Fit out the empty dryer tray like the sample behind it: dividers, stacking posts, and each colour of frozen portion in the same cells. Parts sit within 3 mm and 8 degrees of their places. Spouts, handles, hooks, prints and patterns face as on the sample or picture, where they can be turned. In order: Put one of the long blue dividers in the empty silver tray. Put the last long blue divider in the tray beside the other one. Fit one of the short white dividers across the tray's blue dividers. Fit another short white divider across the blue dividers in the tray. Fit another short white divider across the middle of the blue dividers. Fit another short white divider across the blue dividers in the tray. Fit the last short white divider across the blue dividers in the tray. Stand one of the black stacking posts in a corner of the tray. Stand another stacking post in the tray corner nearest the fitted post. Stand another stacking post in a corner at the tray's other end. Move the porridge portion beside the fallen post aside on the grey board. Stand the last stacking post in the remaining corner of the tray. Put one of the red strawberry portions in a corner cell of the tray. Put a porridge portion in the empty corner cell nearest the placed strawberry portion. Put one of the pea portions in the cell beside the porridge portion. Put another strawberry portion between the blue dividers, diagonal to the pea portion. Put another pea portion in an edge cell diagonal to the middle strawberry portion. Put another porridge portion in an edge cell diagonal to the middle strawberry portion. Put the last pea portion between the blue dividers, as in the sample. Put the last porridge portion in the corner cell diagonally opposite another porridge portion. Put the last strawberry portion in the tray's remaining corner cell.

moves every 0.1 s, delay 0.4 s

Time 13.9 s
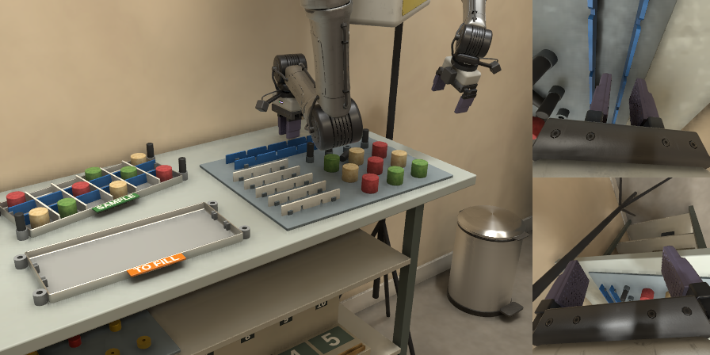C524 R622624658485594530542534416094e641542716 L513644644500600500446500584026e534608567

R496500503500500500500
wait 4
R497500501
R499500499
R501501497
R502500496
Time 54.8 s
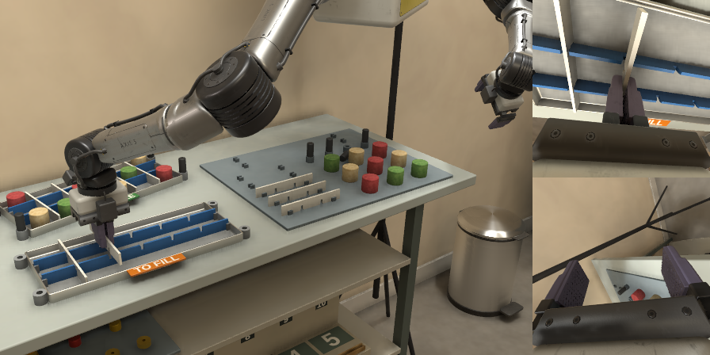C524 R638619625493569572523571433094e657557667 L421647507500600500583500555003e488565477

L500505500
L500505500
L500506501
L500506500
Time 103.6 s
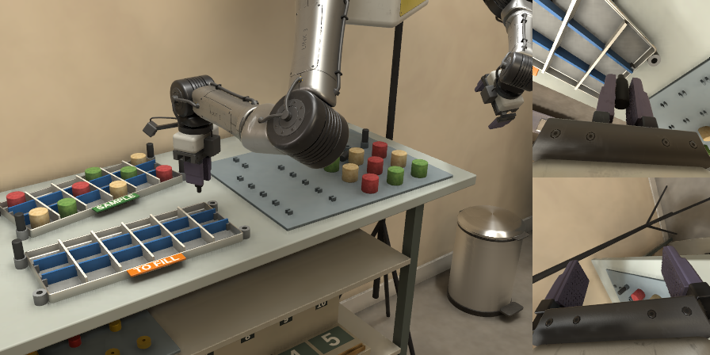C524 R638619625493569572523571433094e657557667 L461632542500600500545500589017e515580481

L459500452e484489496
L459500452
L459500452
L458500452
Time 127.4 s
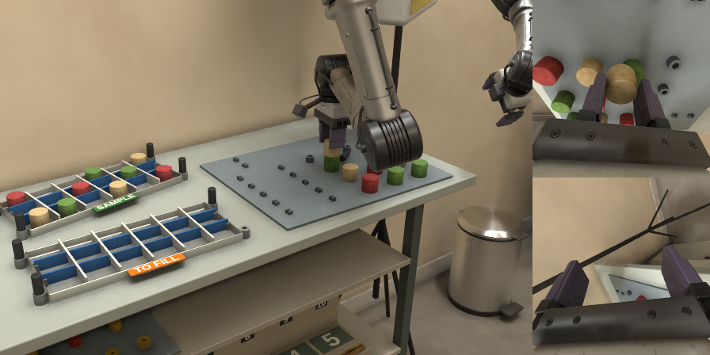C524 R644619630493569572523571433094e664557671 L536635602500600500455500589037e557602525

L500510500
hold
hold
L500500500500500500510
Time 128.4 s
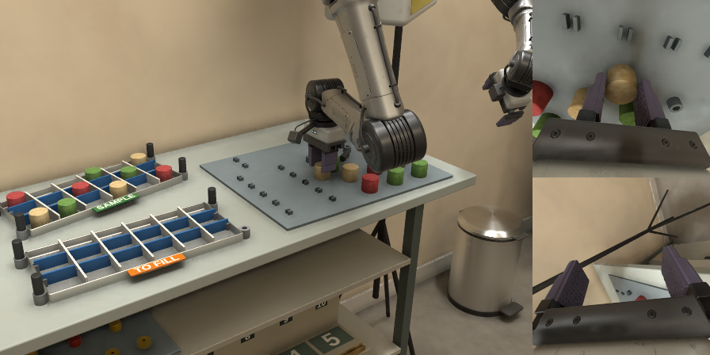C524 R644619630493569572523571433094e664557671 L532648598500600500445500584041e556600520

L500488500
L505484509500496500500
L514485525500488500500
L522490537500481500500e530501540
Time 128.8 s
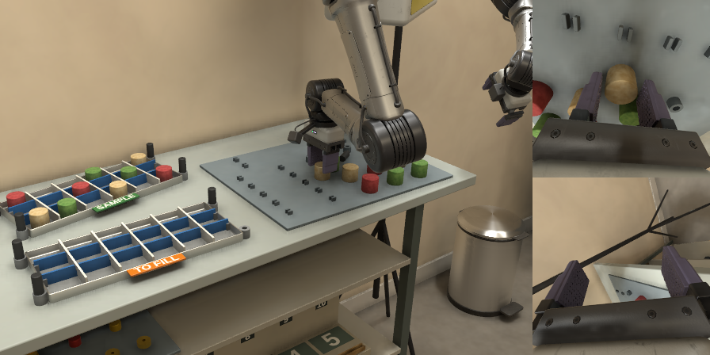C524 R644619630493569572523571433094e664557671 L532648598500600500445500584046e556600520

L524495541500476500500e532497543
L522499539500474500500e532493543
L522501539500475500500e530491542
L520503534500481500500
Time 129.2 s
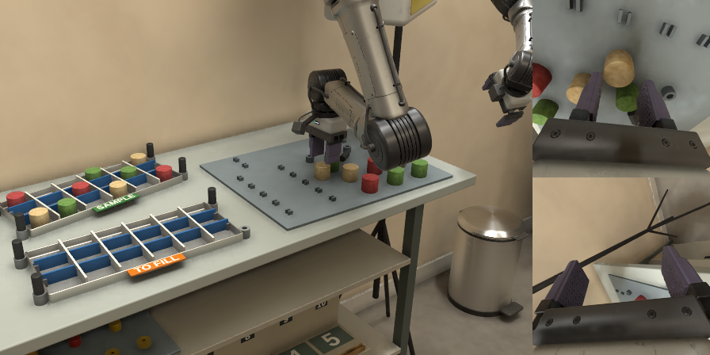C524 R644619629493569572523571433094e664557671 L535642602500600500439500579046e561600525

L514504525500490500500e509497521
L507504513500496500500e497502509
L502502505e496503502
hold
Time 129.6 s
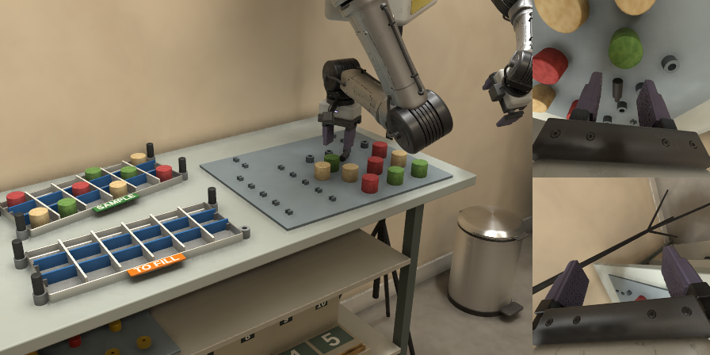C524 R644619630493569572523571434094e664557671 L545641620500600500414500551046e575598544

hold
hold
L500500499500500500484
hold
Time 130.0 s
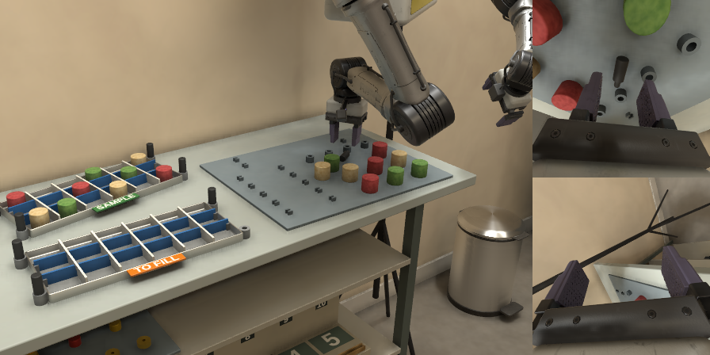C524 R644619630493569572523571433094e664557671 L549643627500600500409500542046e577597550

L500500500
hold
hold
hold
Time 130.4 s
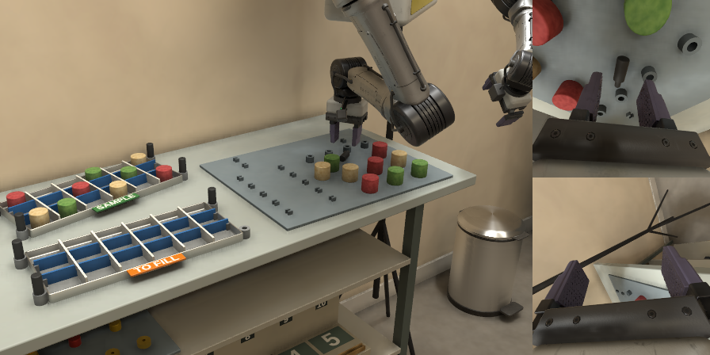C524 R644619630493569572523571433094e664557671 L549643627500600500409500542046e577598550

L500503500
L500508499
L500515498500501500500
L500522499
L500522500
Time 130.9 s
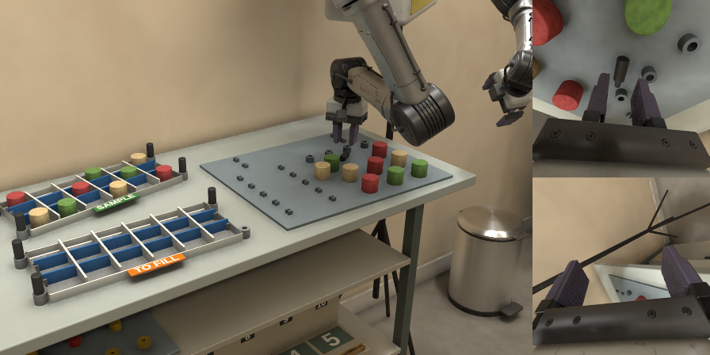C524 R644619630493569572523571433094e664557671 L549643627500600500409500542030e577598550

L500517500
L500511500
hold
hold
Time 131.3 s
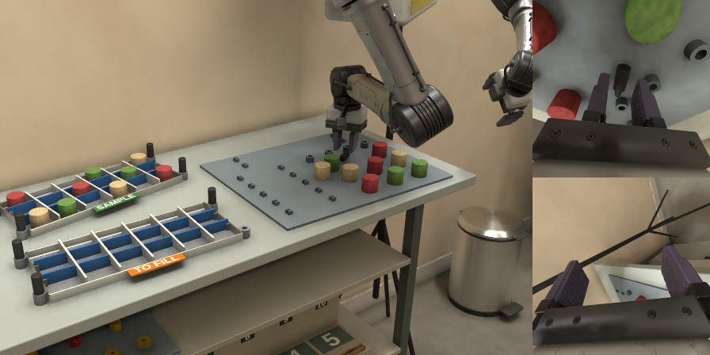C524 R644619630493569572523571433094e664557671 L549649626500600500410500543030e576598549

hold
L500500500500501500470
hold
L500500500500500500500
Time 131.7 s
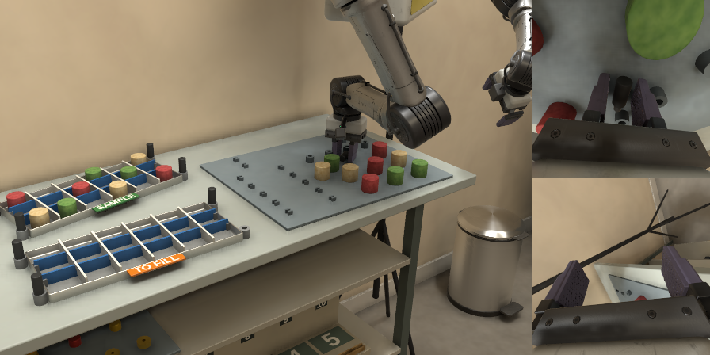C524 R644619630493569572523571433094e664557671 L549654626500600500410500543030e575599549

hold
hold
hold
L500496500e498501498
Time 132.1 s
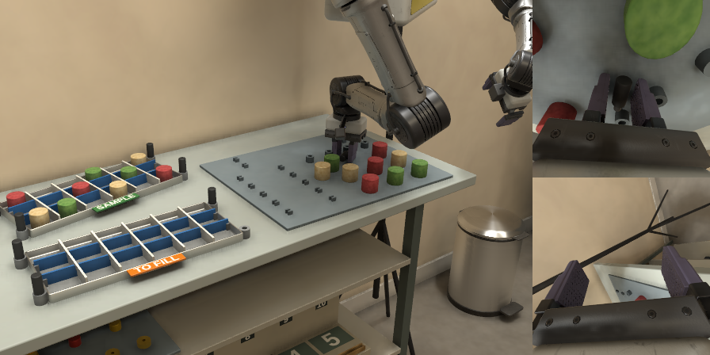C524 R644619630493569572523571433094e664557671 L549654627500600500410500544025e575599549

L500488499e500500498
L497480492500501500500e502498492
L492473480500503500500e502497482
L486474466500505500500e497498469
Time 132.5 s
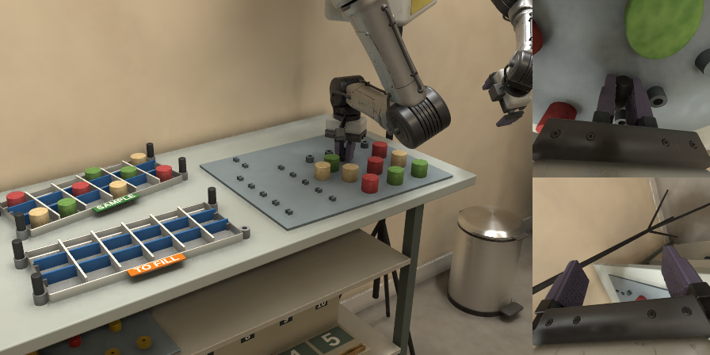C524 R644619630493569572523571433094e664557671 L549653627500600500410500544016e574599549

L482483453500508500500e490499457
L479491446500511500500e484498449
L477496444499512500500e479495445
L477499444499513500500e475490444
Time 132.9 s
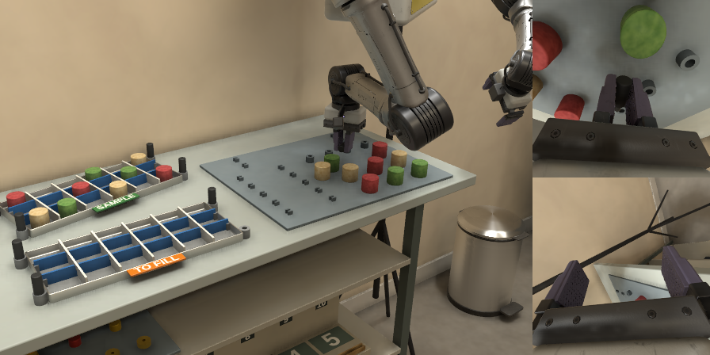C524 R644619630493569572523571433094e664557671 L546643618500600500412500547016e574598541

L478500444500513500500e472486442
L478501444500513500500e470481442
L478501444500513500500e468475443
L478504446500512500500e466469445
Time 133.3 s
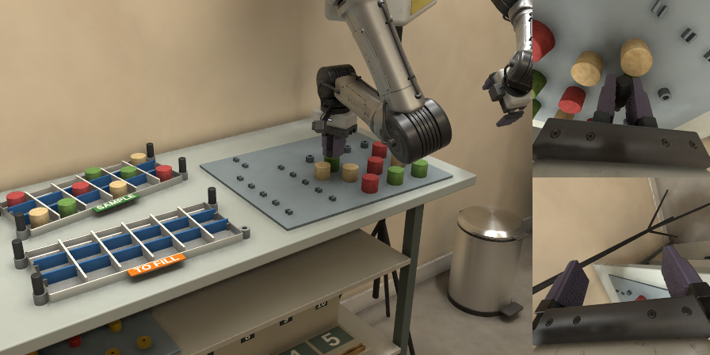C524 R644619630493569572523571433094e664557671 L536640595500600500422500562016e565595518

L478508446499511501500e465465449
L480515451499509501500
L485524462500506500500
L491527477500503500500
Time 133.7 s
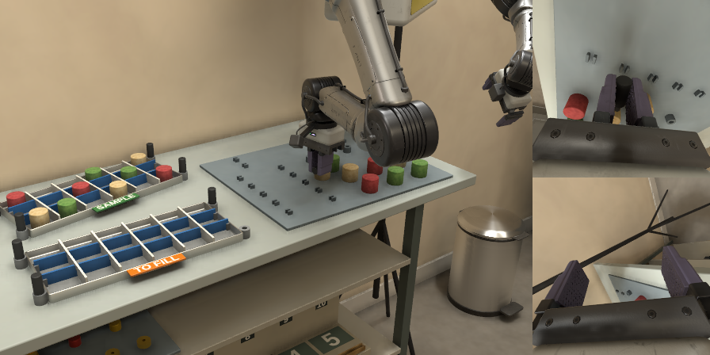C524 R644619630493569572523571433094e664557671 L528641573500600501434500575016e555588499

L497523491500501500500
L499515498
L500506500
hold
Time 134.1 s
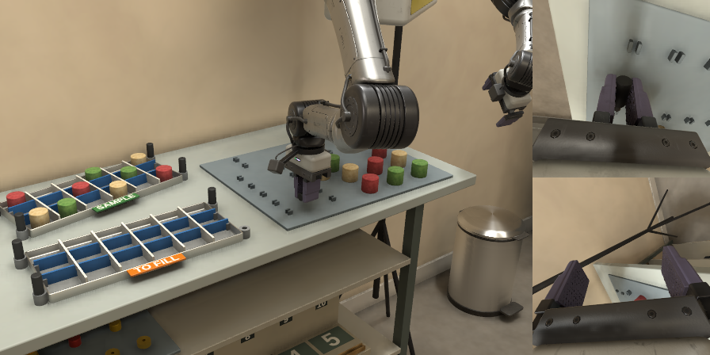C524 R644619629493569572523571433094e664557671 L520649554500600500443500582016e542575481

hold
hold
L500500500500500500514
hold
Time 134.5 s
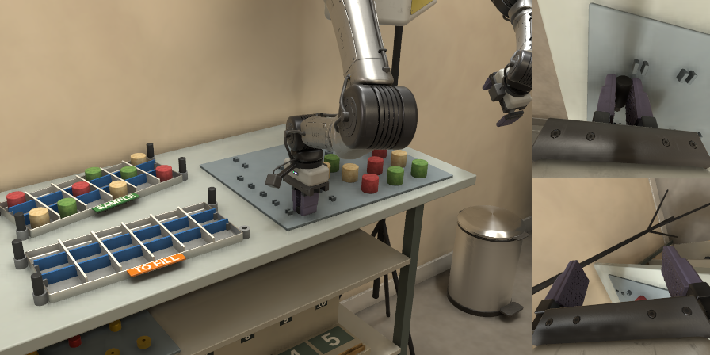C524 R644619630493569572523571433094e664557671 L519654553500600500443500582016e541575481

hold
hold
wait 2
L500495500
L500487500
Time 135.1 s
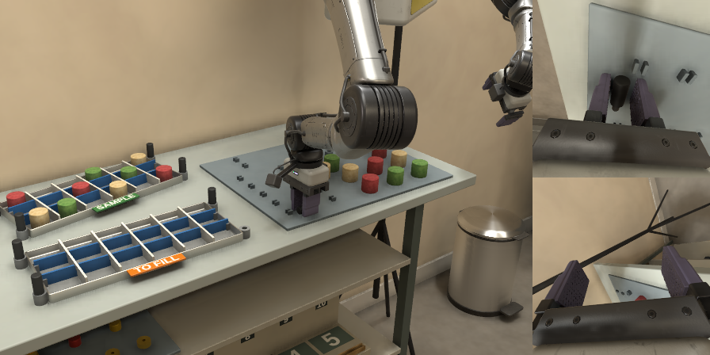C524 R644619630493569572523571433094e664557671 L519654553500600500443500582030e541575481

L501484501503500496500
L502487501508500488500
L502491502513500481500
L503492502516500478500e462482485
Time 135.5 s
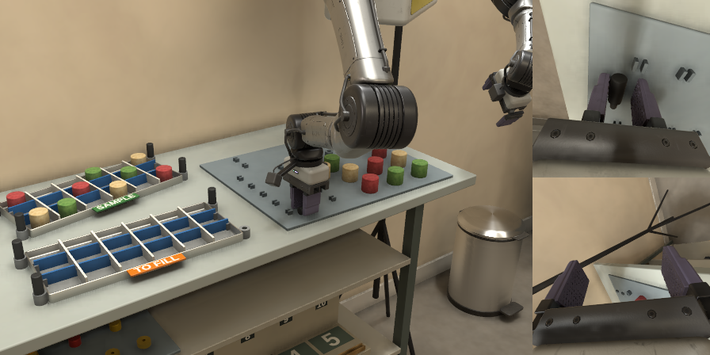C524 R644619630493569572523571433094e664557671 L519652553500600500443500582030e541575481

L503492502517500476500e461482488
L503492502517500475500
L502493502517500476500
L501493501516500478500
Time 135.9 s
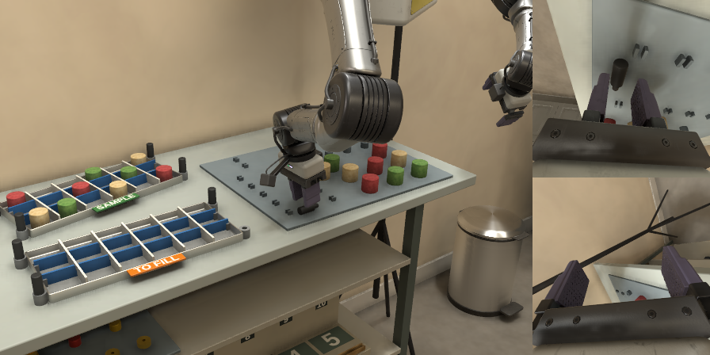C524 R644619630493569572523571433094e664557671 L520647554524596517443500582030e530568475

L499493500512499482500
L497494498508499488500
L497497498505500494500
L498499499
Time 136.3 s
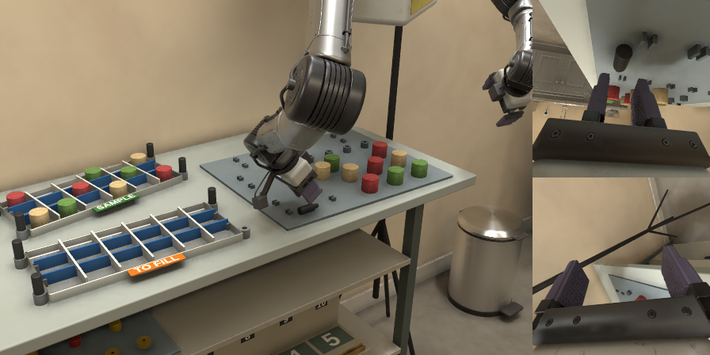C524 R644619630493569572523571433094e664557671 L521644554552578535444500583030e520564473

hold
hold
hold
L502508498500500499500
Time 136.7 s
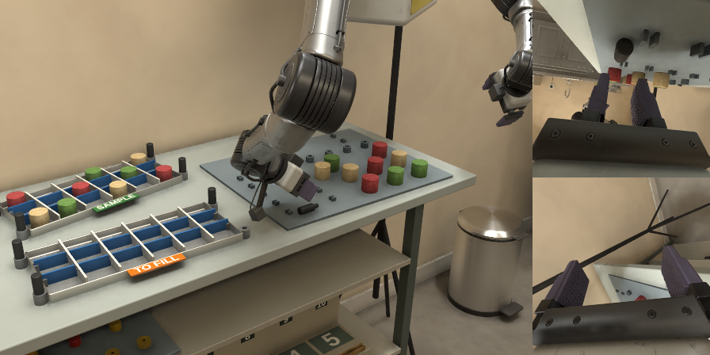C524 R644619630493569572523571433094e664557671 L520642554563565544443500582030e516563473

L504516496
L503520497
L501519499
L499512500
hold
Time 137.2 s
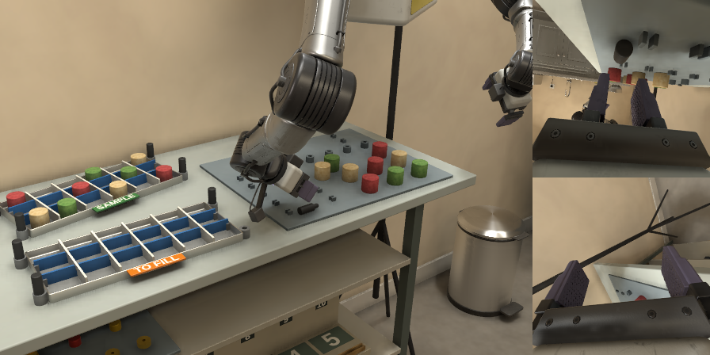C524 R644619630493569572523571433094e664557671 L521644553563564544443500582030e517565474

hold
hold
L500500500500500500470
hold
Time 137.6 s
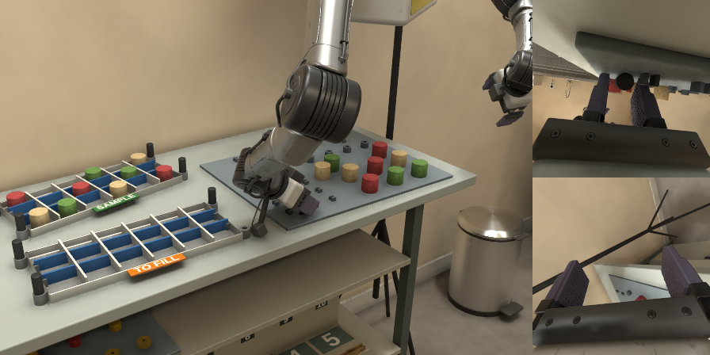C524 R644619630493569572523571433094e664557671 L521651553563564544443500582030e519568476

hold
hold
hold
hold
L500498500
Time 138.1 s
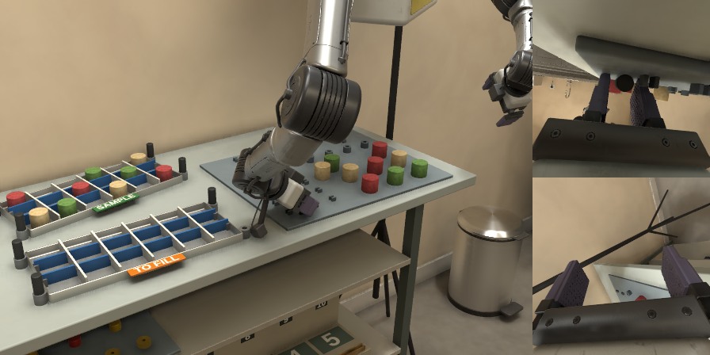C524 R644619630493569572523571433094e664557671 L521651553563564544443500582024e519568476

L499491499
L497484497499501502500
L492485492496507508500
L487491486492513514500
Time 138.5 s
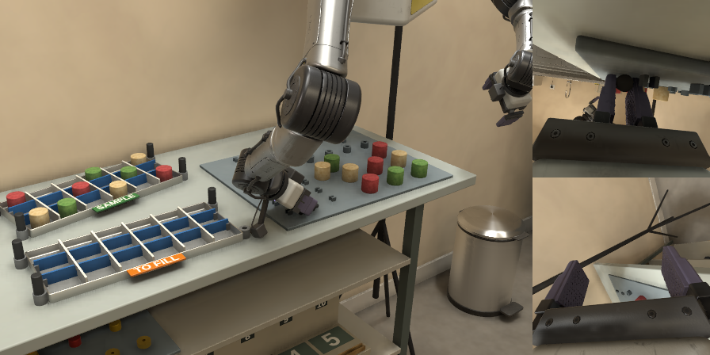C524 R644619630493569572523571433094e664557671 L521651553563564544443500582016e519568476

L485495484490517517500
L485498485490519520500
L485500486492519521500
L485500486494519522500
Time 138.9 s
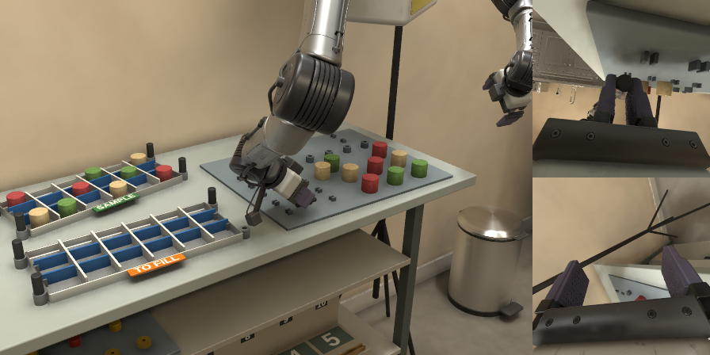C524 R644619630493569572523571433094e664557671 L518645549559574533452499588016e514562473

L485500487495519522500
L485500488496519523500
L485500490499519523500
L485500490500519523500
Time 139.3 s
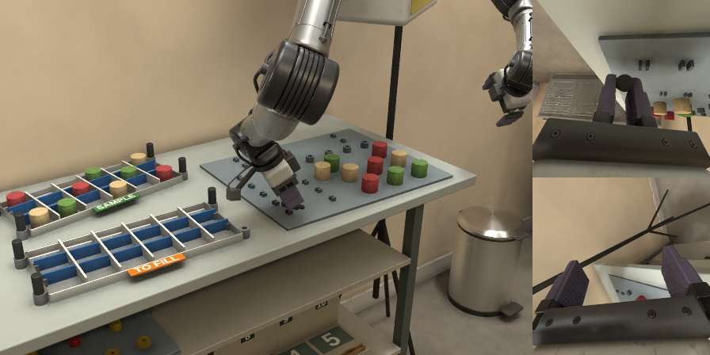C524 R644619630493569572523571433094e664557671 L511644543539592509479499598016e509558472

L485500490502519523500
L485499491504519523500
L485499491505518523500
L484499491506518522500
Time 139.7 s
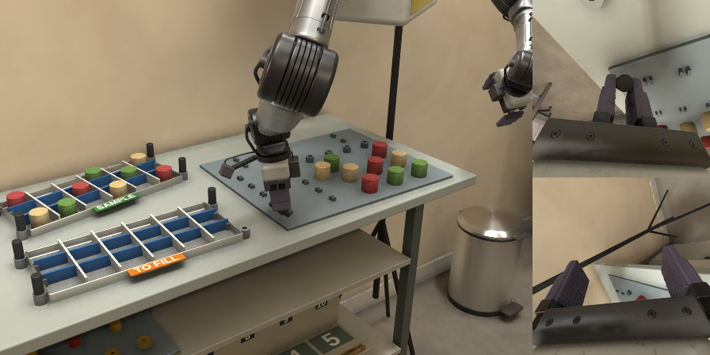C524 R644619630493569572523571433094e664557671 L505644538506600500508500600016e510554470

L484498492508519522500
L483498491510519521500
L484498490511518519500e498484496
L484498491510516517500e492487498
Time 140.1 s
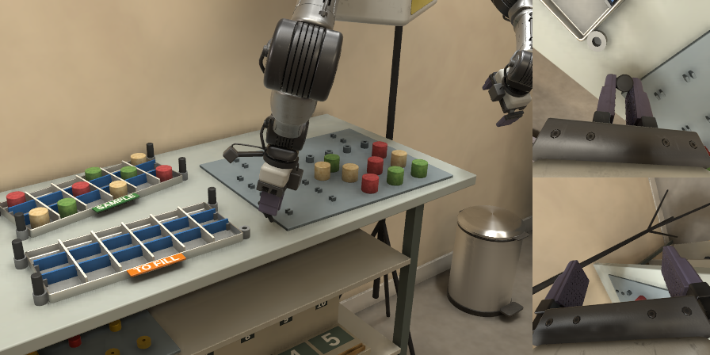C524 R644619630493569572523571433094e664557671 L498644534474596510535500593016e512547467

L486498492508512513500e493491499
L490499493505508507500e495495500
L495499496502504503500e497496499
Le499499500
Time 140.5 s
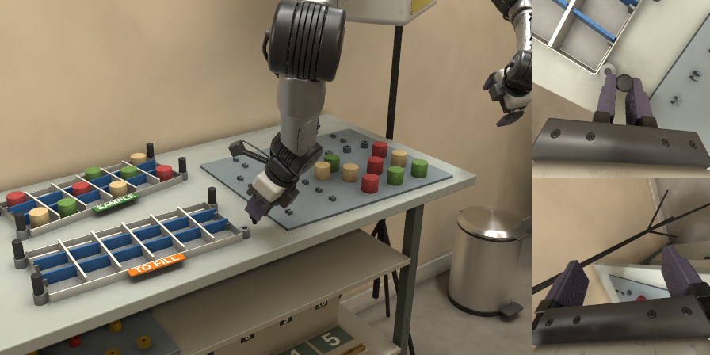C524 R644619630493569572523571433094e664557671 L492643531455584531557499582016e512542465

hold
L500500500
hold
L500502500501500500500
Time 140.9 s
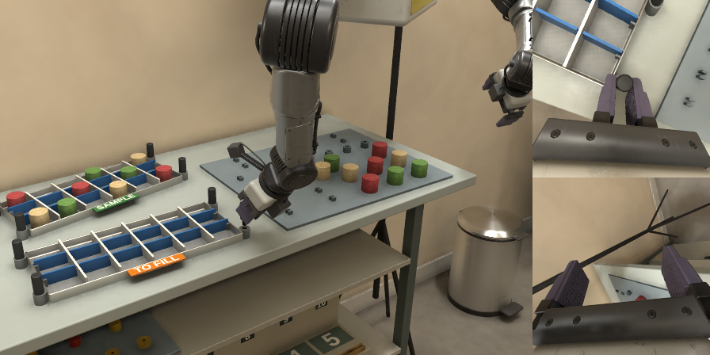C524 R644619630493569572523571433094e664557671 L488643528451577541565500576016e510539464

L500504501e500504501
L500506501e498506502
L499505500e498505502
L500505499e501504501
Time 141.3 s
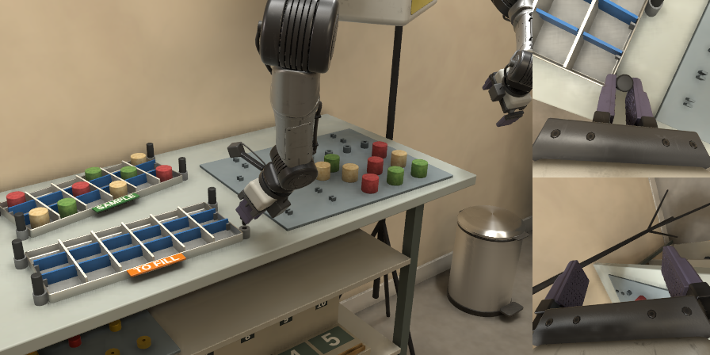C524 R644619630493569572523571433094e664557671 L488643528451577541565500576016e510539464

L501505500e503505501
L500506500e504506501
L500506500
L500505500
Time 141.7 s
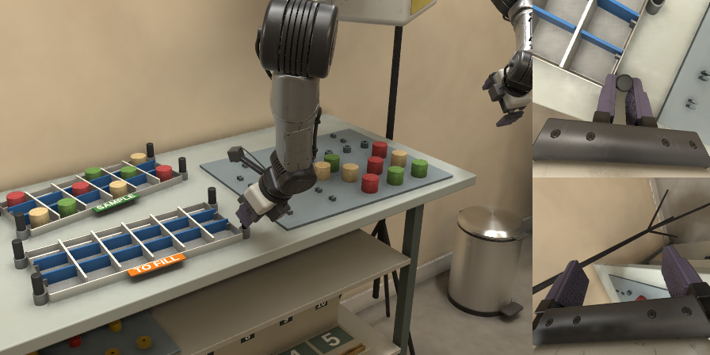C524 R644619630493569572523571433094e664557671 L488645529451577542565500576016e510541465

L500504500
L500503500
hold
hold
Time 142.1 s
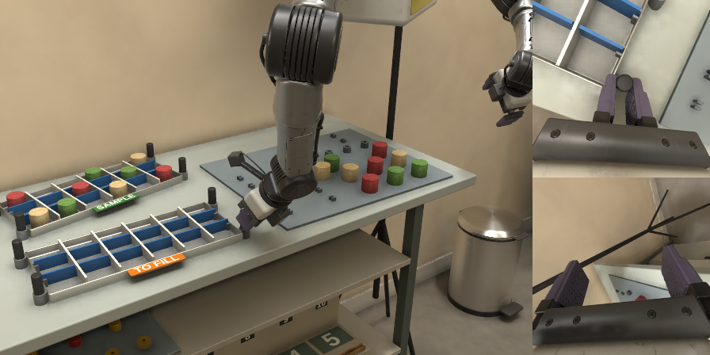C524 R644619630493569572523571433094e664557671 L488648529451577542565500576016e511543465

L500500500500500500530
hold
hold
hold
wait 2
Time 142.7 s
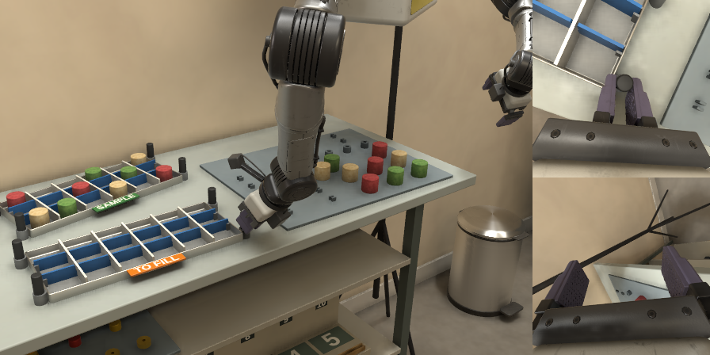C524 R644619630493569572523571433094e664557671 L488648529451577542565500576016e512544465

hold
hold
L500499500
L500492500
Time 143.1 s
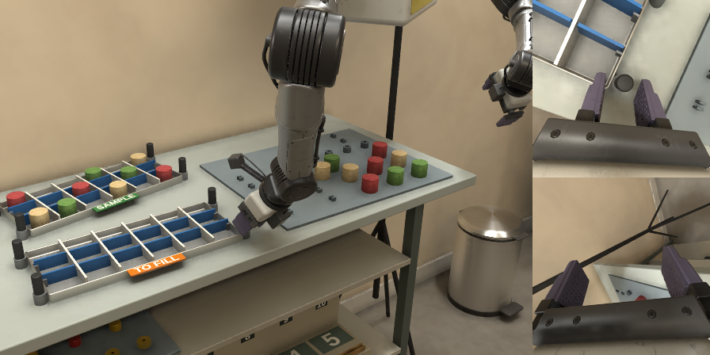C524 R644619630493569572523571433094e664557671 L488648529451577542565500576046e512544465

L502485501e483487500
L510479507499499499500e479484500
L520477515497499497500e487490501
L533485525495498494500e505506501
L543495532494496492500e523524502
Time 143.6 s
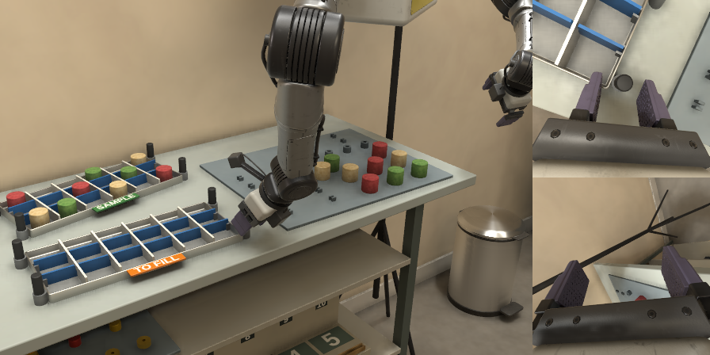C524 R644619630493569572523571433094e664557671 L488646529451577542565500576046e509541465

L548500536492495490500
L548501536491495488500
L548501536491495486500
L548501535491495485500
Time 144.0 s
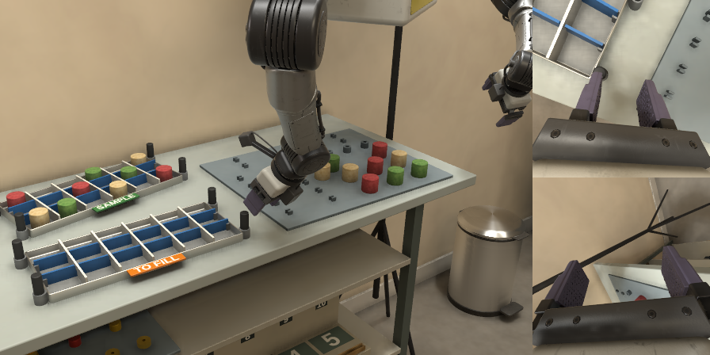C524 R644619629493569572523571433094e664557671 L497639535454581537563500577046e507540465

L549501535491495485500
L549501535491494486500
L549501535492494486500
L548502535493495487500
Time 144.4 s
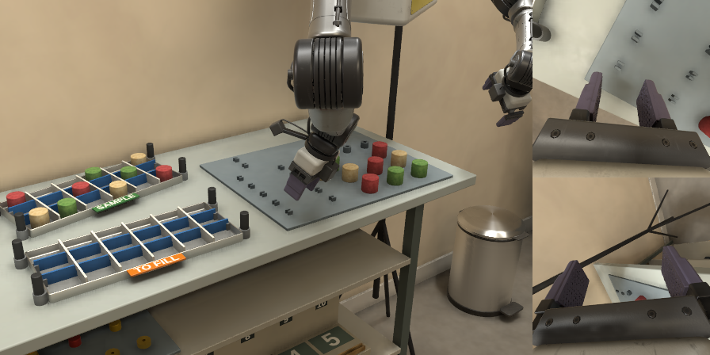C524 R644619630493569572523571434094e664557671 L518639550467592523557500582046e523557469

L544502533494496489500
L540503530495497492500
L529504522497498495500
L517504513499499497500
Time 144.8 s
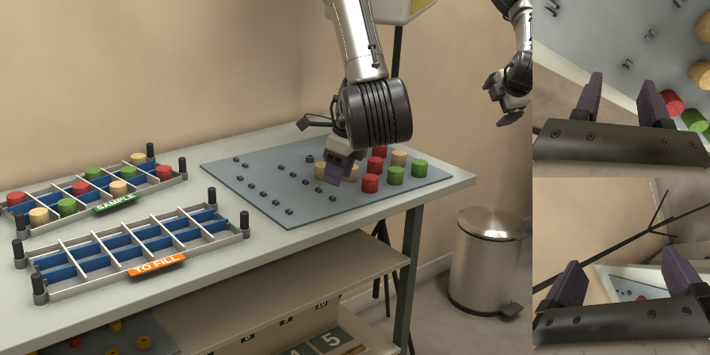C524 R644619630493569572523571434094e664557671 L540639565487599508550500587046e543575482

L507503505
L502501501
hold
hold
